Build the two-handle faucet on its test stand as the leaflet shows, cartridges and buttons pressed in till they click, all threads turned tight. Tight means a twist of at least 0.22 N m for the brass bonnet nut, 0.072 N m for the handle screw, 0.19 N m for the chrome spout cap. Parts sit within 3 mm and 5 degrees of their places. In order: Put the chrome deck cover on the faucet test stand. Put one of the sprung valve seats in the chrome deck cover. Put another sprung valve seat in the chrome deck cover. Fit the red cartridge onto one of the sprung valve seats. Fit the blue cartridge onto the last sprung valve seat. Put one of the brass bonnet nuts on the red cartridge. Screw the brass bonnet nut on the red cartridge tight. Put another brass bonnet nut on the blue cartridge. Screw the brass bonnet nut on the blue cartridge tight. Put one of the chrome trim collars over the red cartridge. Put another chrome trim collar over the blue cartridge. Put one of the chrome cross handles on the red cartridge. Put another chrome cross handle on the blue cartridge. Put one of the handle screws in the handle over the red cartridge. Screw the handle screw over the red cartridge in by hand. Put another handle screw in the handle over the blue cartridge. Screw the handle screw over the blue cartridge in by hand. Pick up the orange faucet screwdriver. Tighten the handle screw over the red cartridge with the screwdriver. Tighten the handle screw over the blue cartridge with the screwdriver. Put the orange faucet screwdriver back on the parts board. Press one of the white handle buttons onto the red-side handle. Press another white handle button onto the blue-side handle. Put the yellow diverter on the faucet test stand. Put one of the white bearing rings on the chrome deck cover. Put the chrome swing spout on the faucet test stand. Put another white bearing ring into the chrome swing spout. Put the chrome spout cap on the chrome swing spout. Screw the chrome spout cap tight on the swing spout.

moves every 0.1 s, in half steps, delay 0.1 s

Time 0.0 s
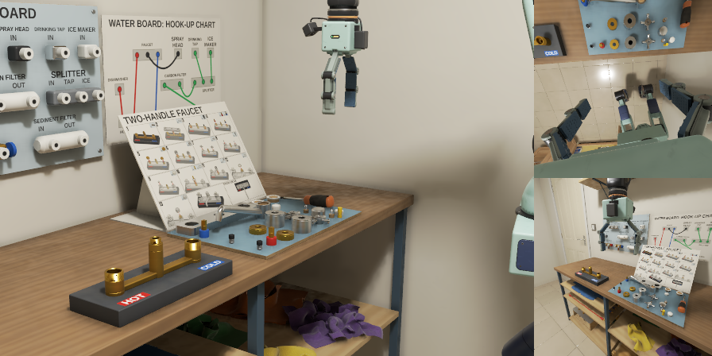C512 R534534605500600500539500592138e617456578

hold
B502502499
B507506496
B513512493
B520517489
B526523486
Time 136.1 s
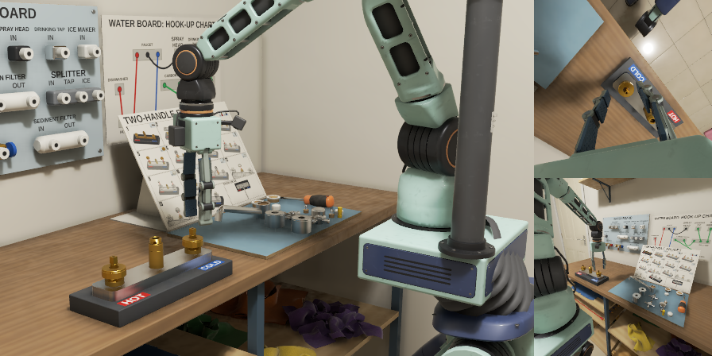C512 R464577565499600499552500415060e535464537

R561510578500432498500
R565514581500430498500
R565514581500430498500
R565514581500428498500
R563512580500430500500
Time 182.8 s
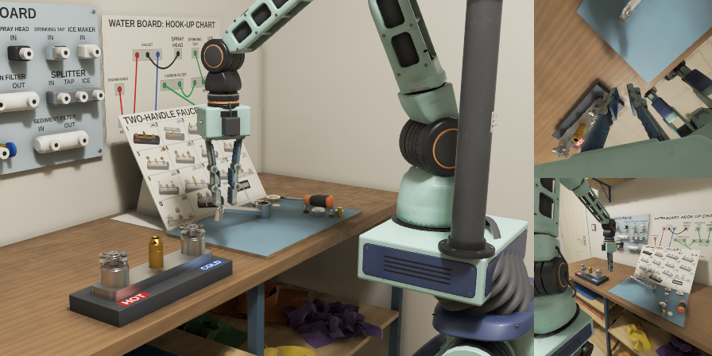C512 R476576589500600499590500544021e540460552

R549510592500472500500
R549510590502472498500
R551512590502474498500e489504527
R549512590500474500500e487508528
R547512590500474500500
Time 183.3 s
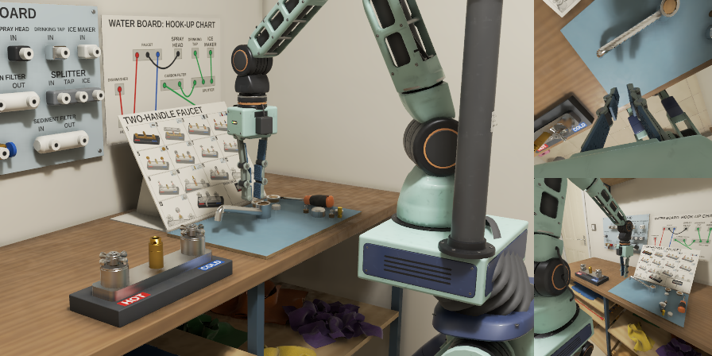C512 R490579613500600499576500565021e540460561

R549510592502474500500
R551512592502474500500
R549510590502474500500
R548512588500474498500
R547512590500472498500
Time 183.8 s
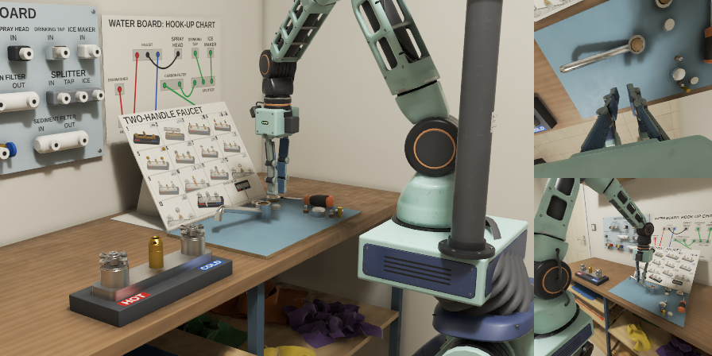C512 R503582638500600499558501582021e537463573

R549512592502472500500
R549510590502474500500
R551510590502474500500e494526560
R546514585500476500500
R535524565502482500500
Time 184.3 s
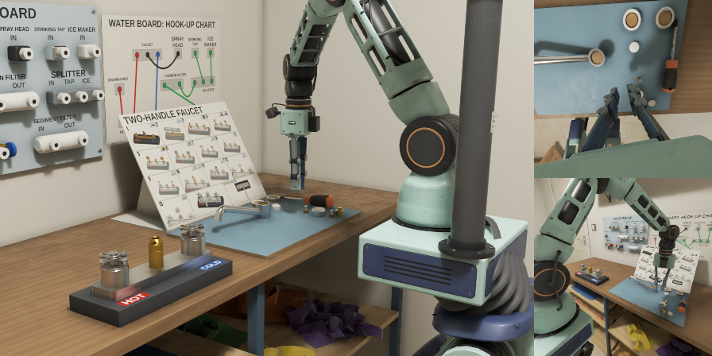C512 R517585663501600499535500594021e535470589

R523532541502488500500
R509522518502494500500
R503506507
hold
hold
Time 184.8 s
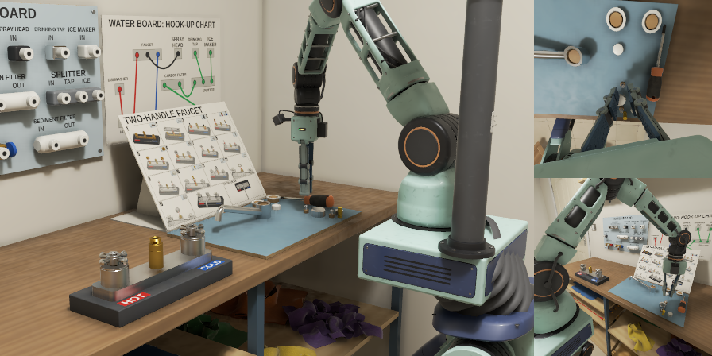C512 R521590671501600500528500596021e534474598

R500518498
R500536498
R500544500
R500538500
R500522498
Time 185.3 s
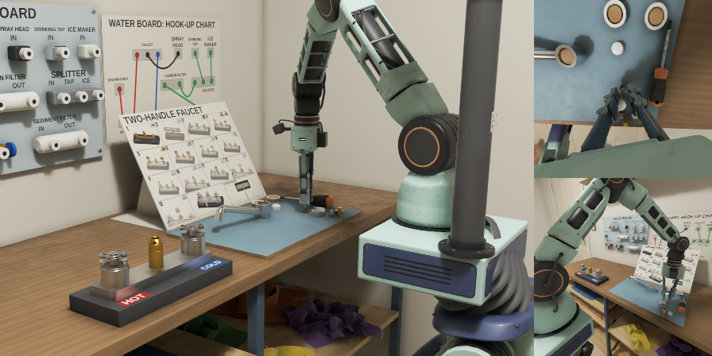C512 R521597671501600500528500596021e533476600

hold
hold
R500500500500500500479
hold
hold
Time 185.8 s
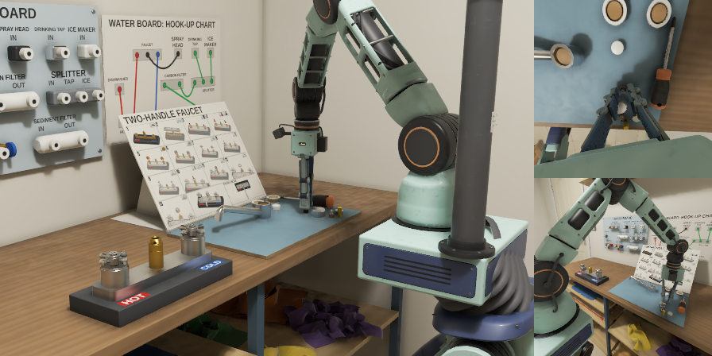C512 R521599670501600500528500596018e532477601

hold
hold
hold
hold
hold
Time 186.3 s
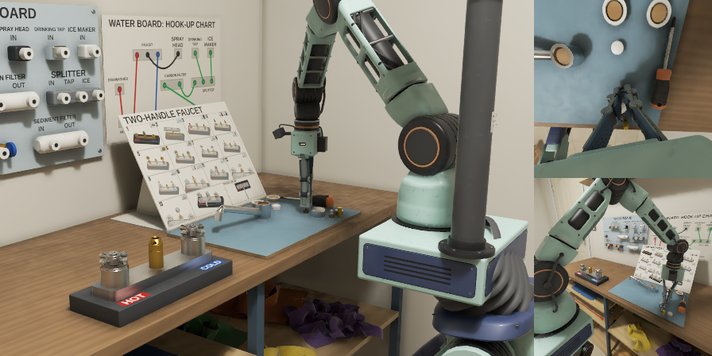C512 R521599671501600500528500596008e532477601

R500488500
R498472498
R494458491500494500500
R486454477500486500500
R471462448500470500500
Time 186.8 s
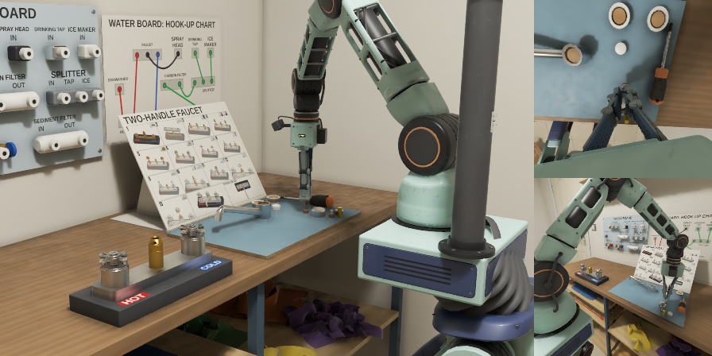C512 R520592669500600500525500597008e534475598

R457476421500454500500
R449482410500446500500e512468441
R447482409498444500500
R447484407498444500500
R449484408498446500500
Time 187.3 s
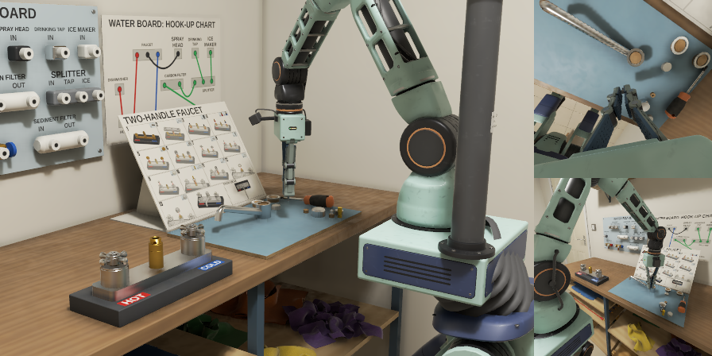C512 R508586647500600501480499598008e538466584

R447484407498444500500
R447484409498444500500
R449484410498446500500
R447484407498446500500
R447484409500446500500
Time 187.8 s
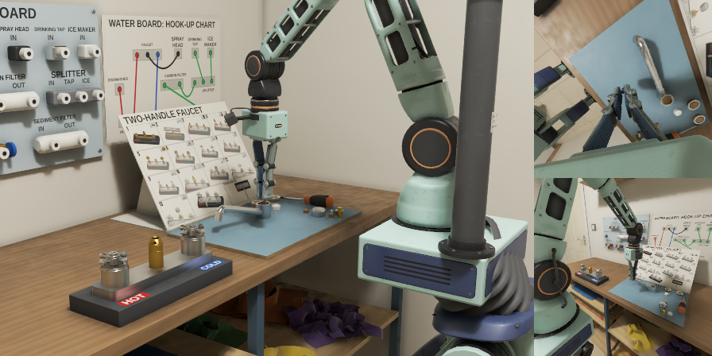C512 R493581622500600501434499575008e543461573

R449484410500446500500
R449482410498446502500
R449484410498446502500
R447484409498444500500
R447484407498444500500
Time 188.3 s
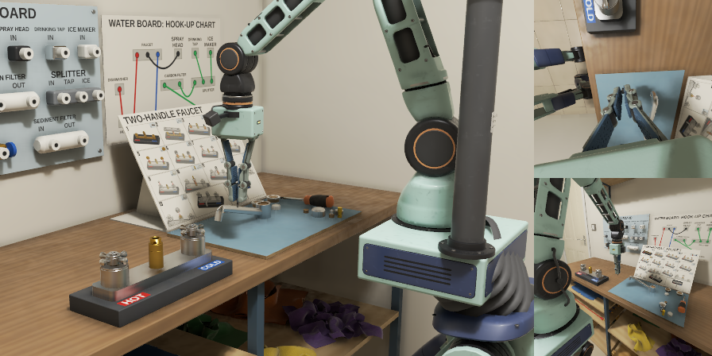C512 R479577598500600501405499532008e545459566

R447484407498446500500
R447484409500446500500e481504478
R447484409500446502500e478506478
R447484407498444500500
R449484410498446500500
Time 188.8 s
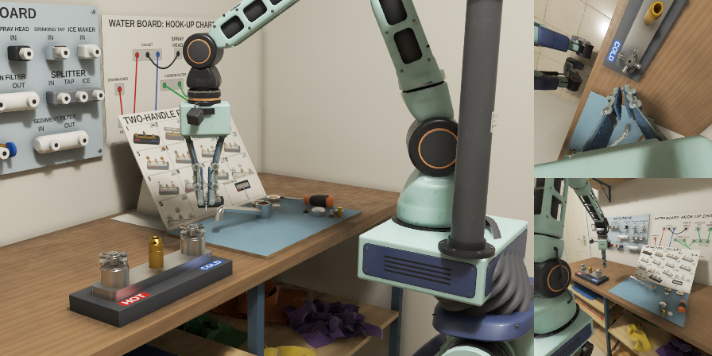C512 R465572572500600501402500480008e541460561

R449486410498446500500
R447484409498446502500
R447484411500446502500
R449484410500446502500
R449486408498446500500
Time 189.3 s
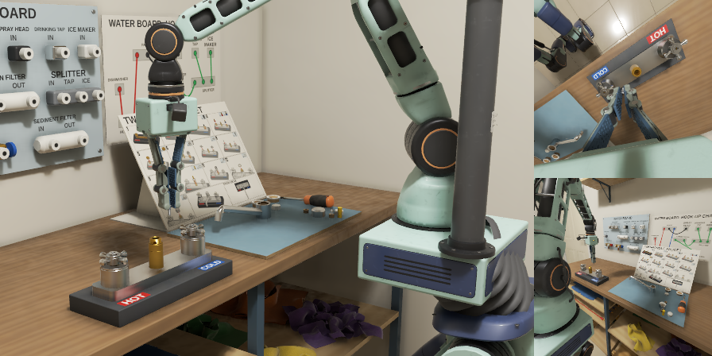C512 R450568548500600501425500434008e532464557

R447484409498446500500
R447488409500444500500
R452502414500446502500
R456520425498450502500e452540471
R470540450498470502500
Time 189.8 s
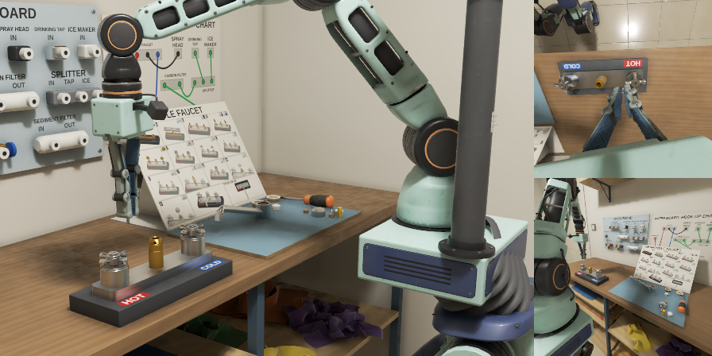C512 R436566523500600501468501405008e518473551

R486550475500490502500
R495534493
R498512500
hold
hold
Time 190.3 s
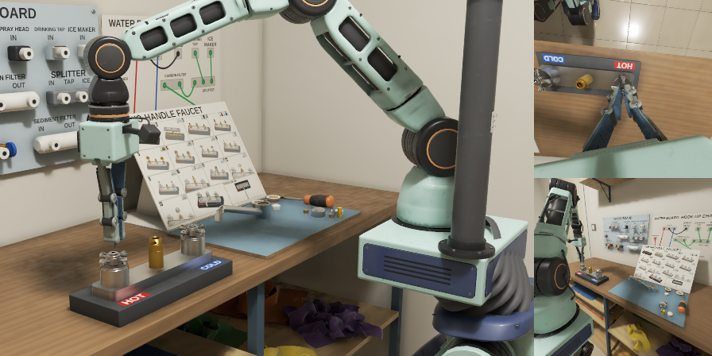C512 R433574519499600501477500403008e512478548

hold
R500500502
R497500504
R495502503498500500500
hold
R498504502
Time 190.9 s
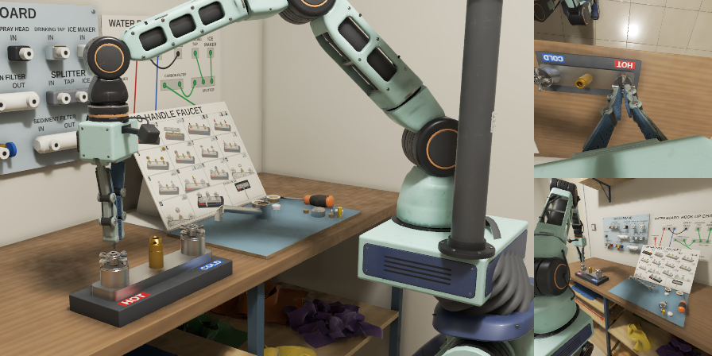C512 R433574519500600500476500403008e512479548

R498504502
R498506502
R500508500
R502510500
R500510500
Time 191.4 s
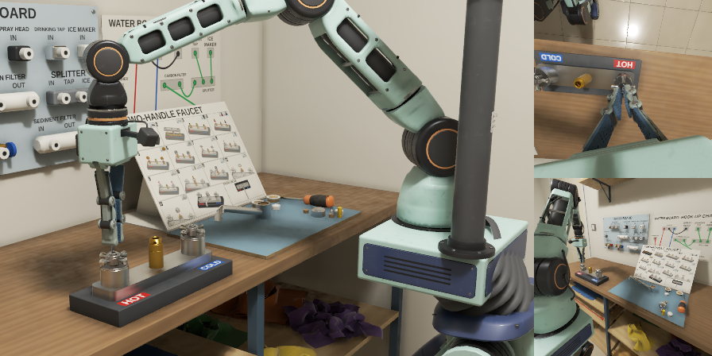C512 R432576519500600500476499403008e511479548

R500510500
R500510500
R500510500
R500508500
R500508500
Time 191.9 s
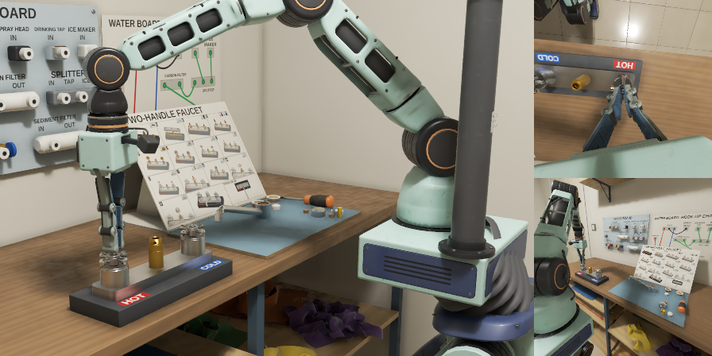C512 R432579519500600500476500403008e510480548

R500500500
hold
hold
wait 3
R500500502500544498500
R502500502500590498500
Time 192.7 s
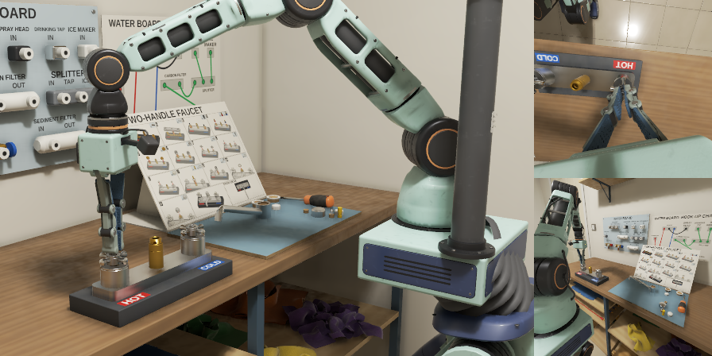C512 R432579519500600500472500404008e510480548

R502500502502608500500
R502500502502608500500
R502500502500608498500
R502500502500608498500
R502500502502606498500
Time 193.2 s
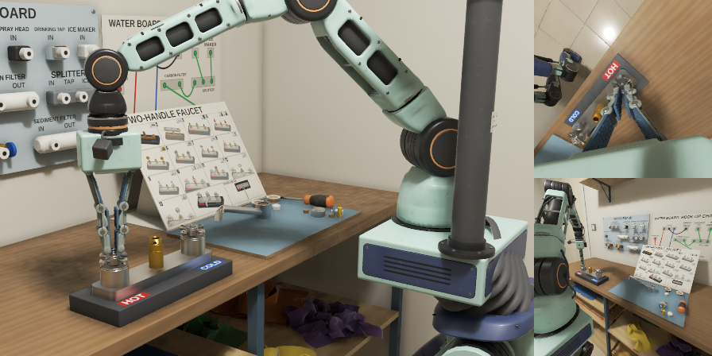C512 R432579519500600499404500471008e512479543

R502500502502610498500e508500467
R502500502502608498500
R502500502502606498500
R502500502502608498500
R502500502502608500500
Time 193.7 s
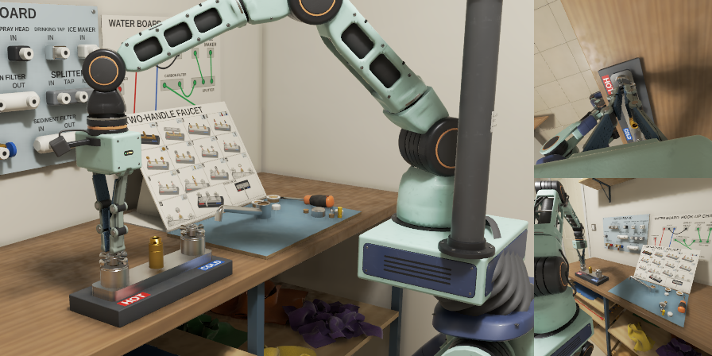C512 R432579519500600499425500566007e513480536

R502500500502610500500
R502502500500608500500
R502502500500608498500e506508468
R502502500500608498500
R502502500502608498500
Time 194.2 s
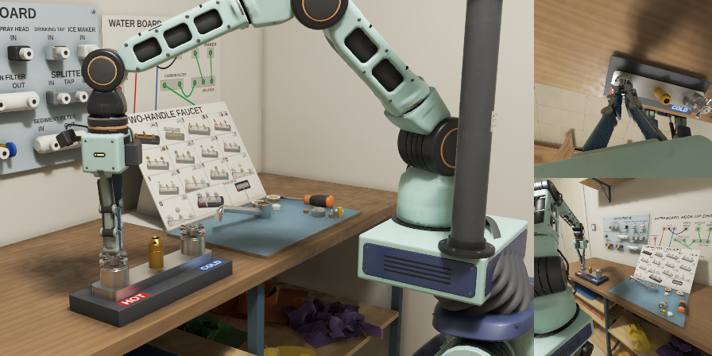C512 R432579519500600499518501598008e515480529

R502502500502608500500
R502502500500606500500
R502502502500608498500
R502502502500610498500
R502502502502606498500e506516468
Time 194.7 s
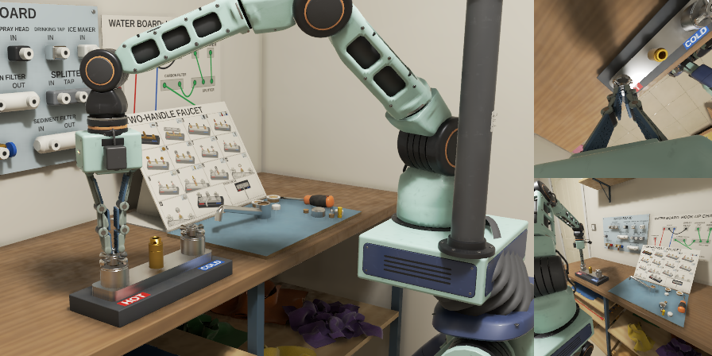C512 R432579519500600499593500536007e516483522

R502502502502608500500
R500502502502608498500
R500502502502610498500
R500502502502602500500
R502502502502562500500
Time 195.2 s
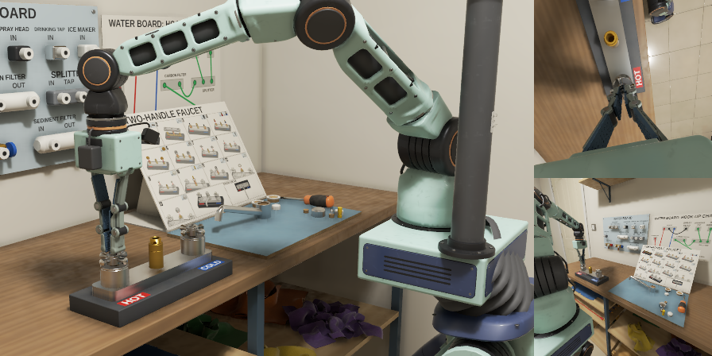C512 R432579519500600499580499440007e517487515

R500502502500522500500
hold
hold
R502500502502454500510e499498504
R502500502502410500507
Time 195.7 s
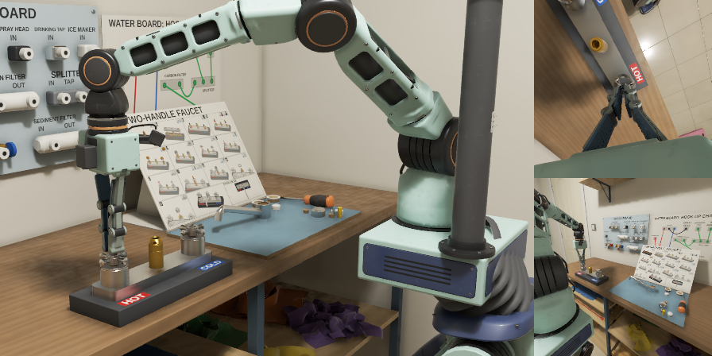C512 R432579519500600499571500429008e517487513

R500500500500394500500
R498498498498392500500
R500500500498392500500
R500500500500390500500
R500500498500392500500e497490520
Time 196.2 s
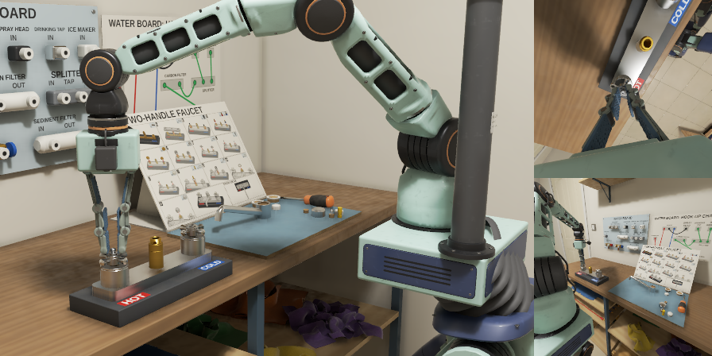C512 R432579519500600500598500521015e516484520

R500498498500392500500
R500498500500392500500
R500500500498392500500
R500500500498392500500
R500500500500394500500
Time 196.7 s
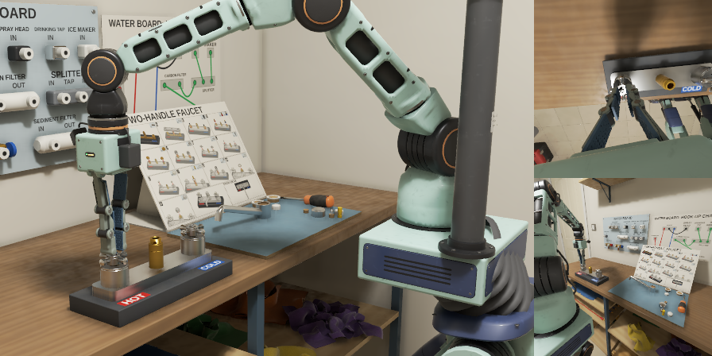C512 R432579519500600500533501594015e515481527

R500500500500390500500e495498519
R500500500500392500500
R500500500500392500500
R500500500500394500500
R500500500498392500500
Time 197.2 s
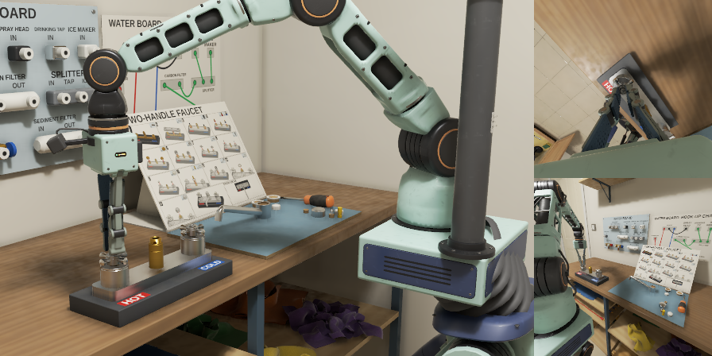C512 R432579519500600500436500577015e514480533

R500500498498394500500
R500500500500392500500
R500500500500392500500e493500517
R500500500500394500500
R500500498500392500500
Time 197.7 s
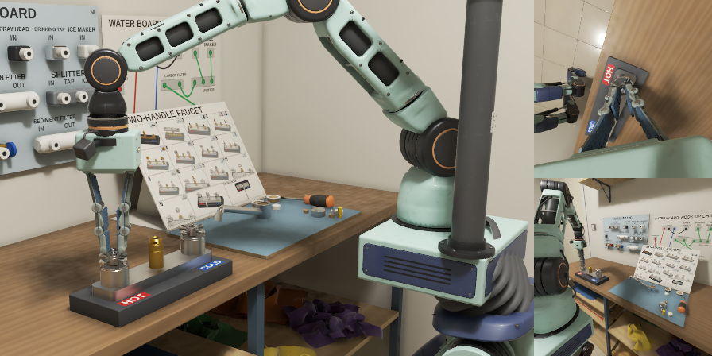C512 R432579519500600500401500487015e512479540

R500500500500392500500
R500500500498394500500
R500502500498392500500
R500502500500398500485
R500500500500436500500
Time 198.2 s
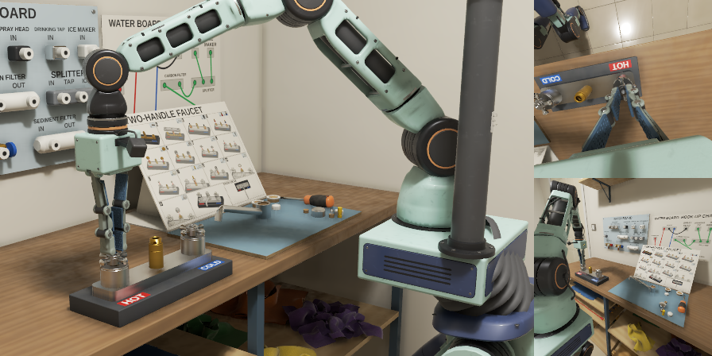C512 R432579519500600500459500409015e510480547

R500500500500488500500
R500500502500544500500e507496485
R500500500500586500500
R500500502500606500500
R500500502502610500500
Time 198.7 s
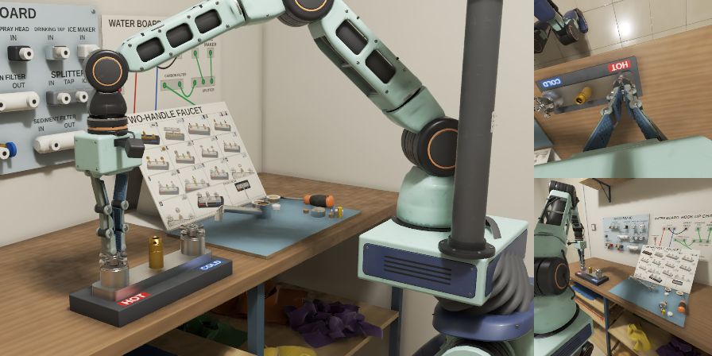C512 R432579519500600499438500422008e510480546

R500500502502608500500
R500500502502608500500
R502500502502606500500
R502500502502606498500e507502471
R502500502500608498500
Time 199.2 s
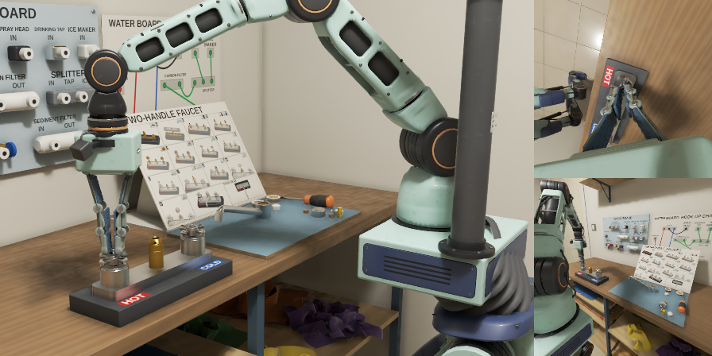C512 R432579519499600500401500512008e512479540

R502500502500608498500
R502500502502608498500
R504500503502610498500
R504500503502608500500e508504469
R504500503502608498500
